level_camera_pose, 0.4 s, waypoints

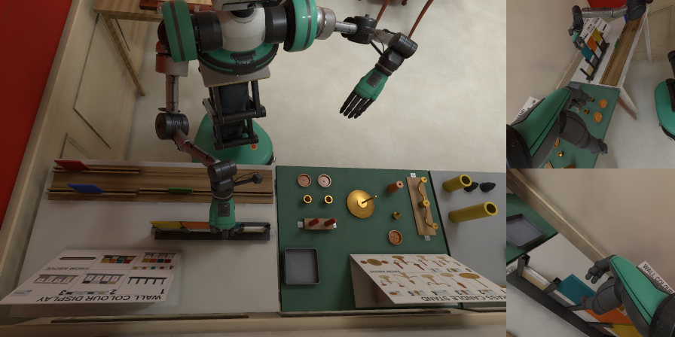R 7 890 142, -3 100 -5, 10 -5 -99, 32, tips 15 23 125, 23 70 126, 6 70 126, -10 41 63, -22 40 56. L 429 776 556, -1 100 0, 64 1 77, 90, tips 15 6 125, 21 -99 125, 4 -99 125, -12 -100 122, -28 -100 105. Base. Camera 1083, 10 93 35, 99 -10 0
R502723286497600495510495401032t500500500i500500500m500500500r500500500l500500500 L607694389499600500564501577090t500500500i500500500m500500500r500500500l500500500 B500500500

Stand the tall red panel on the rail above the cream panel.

R482718293497600495510495401033t500499500r500500503l500500502
